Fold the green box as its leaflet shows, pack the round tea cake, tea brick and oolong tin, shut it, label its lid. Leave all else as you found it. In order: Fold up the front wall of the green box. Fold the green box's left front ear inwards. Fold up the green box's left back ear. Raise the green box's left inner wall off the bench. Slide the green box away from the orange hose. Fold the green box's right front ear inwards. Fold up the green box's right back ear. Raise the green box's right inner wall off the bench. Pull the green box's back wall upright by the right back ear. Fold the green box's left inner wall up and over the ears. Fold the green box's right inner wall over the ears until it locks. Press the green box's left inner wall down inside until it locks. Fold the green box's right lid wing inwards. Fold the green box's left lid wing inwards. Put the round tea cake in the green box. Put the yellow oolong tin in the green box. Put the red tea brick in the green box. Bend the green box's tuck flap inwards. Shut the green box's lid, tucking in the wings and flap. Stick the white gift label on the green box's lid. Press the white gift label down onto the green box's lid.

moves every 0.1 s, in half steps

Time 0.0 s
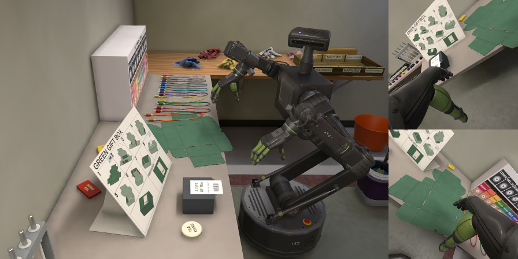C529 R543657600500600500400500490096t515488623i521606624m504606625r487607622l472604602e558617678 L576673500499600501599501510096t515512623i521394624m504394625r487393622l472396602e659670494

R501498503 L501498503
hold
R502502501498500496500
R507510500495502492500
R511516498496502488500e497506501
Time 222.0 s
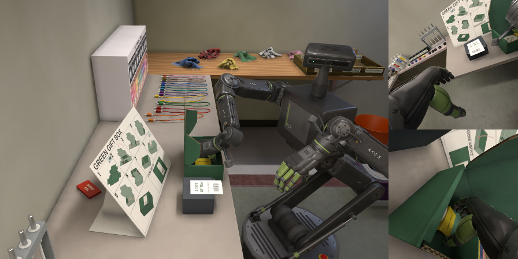C529 R515698530499585553400500497077t515499624i521591626m504592626r488587622l472594608e541630578 L581659448495600507595503530083t515503625i521404626m504404625r487404622l473406608e668648426

Rt500498500
Ri500501500
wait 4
R499500502
hold
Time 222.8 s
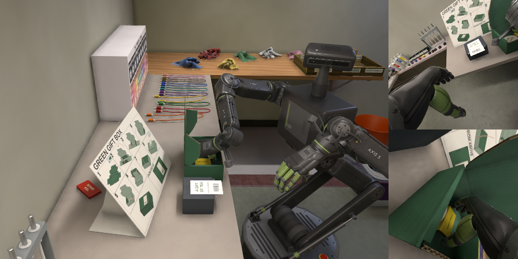C529 R515698530499585553400500497084t515497624i521597625m504597626r488597622l472595607e541630578 L581659447495600507595503530083t515503625i521404626m504404625r487404622l473406608e668648426

R501498503
hold
hold
R501458503e508472503
R501416503e514450509
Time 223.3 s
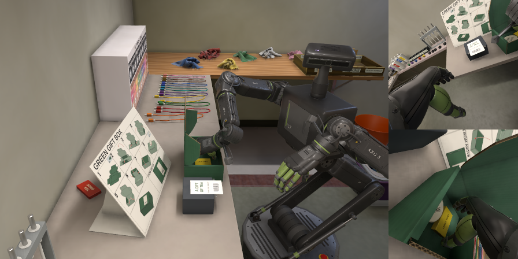C529 R515695530499585553400501497084t515497624i521597625m504597626r488597622l473595607e541628578 L581659447495600507595503530083t515503625i521404626m504404625r487404622l473406608e668648426

R502400504e516446512
R510408511497500501500
R532430532493498500500
R555456556487496499500e501458574
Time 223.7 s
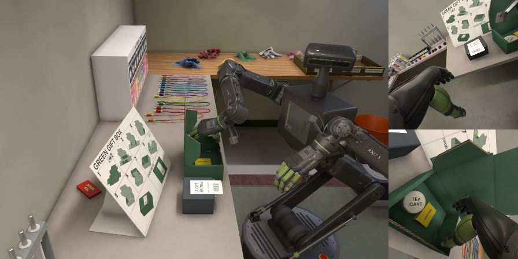C529 R519675535498587550400500495084t515497624i521597625m504597626r488597622l473595607e543617585 L581659447495600507595503530083t515503625i521404626m504404625r487404622l473406608e668648426

R562478575484494499500e510444589
R559492587484492499500e524436596
R542498598489488498500e522456607
R522500607497482498500e514486620
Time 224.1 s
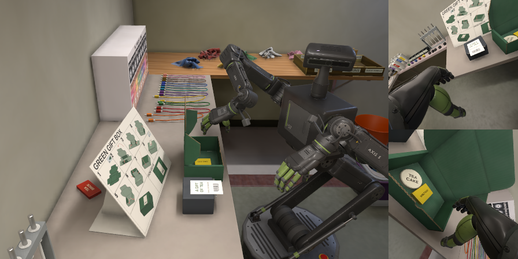C529 R530673554494591540401499487084t515497624i521597625m504597626r488597622l473595607e547605607 L582659448495600507595503530083t515503625i521404626m504404625r487404622l473406608e668648426

R507500609498480499500e514506627
R500502609501480498500e522518633
R497502609501480498500e532532636
R495502608501478498500e540556642
